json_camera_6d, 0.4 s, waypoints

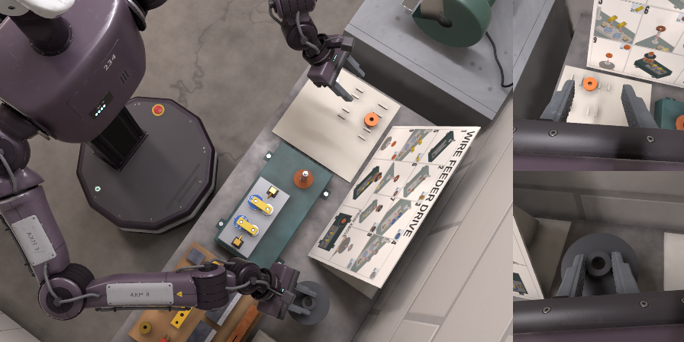R 116 301 1240, 71 40 58, -35 91 -21, 32. L 225 -201 1261, 65 46 60, -44 88 -20, 57. Base. Camera 1401, 0 -23 -97
{"right": {"position": [0.116, 0.301, 1.240], "rotation": [0.610, 0.054, -0.790, -0.349, 0.914, -0.207], "gripper": 0.032}, "left": {"position": [0.225, -0.201, 1.261], "rotation": [0.621, 0.136, -0.772, -0.435, 0.879, -0.195], "gripper": 0.057}, "base": [0.000, 0.000, 0.000]}

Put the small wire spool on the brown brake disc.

{"right": {"position": [0.076, 0.196, 1.196], "rotation": [0.628, -0.050, -0.776, -0.195, 0.956, -0.220], "gripper": 0.019}, "left": {"position": [0.225, -0.200, 1.262], "rotation": [0.622, 0.136, -0.771, -0.435, 0.879, -0.196], "gripper": 0.057}, "base": [0.000, 0.000, 0.000]}
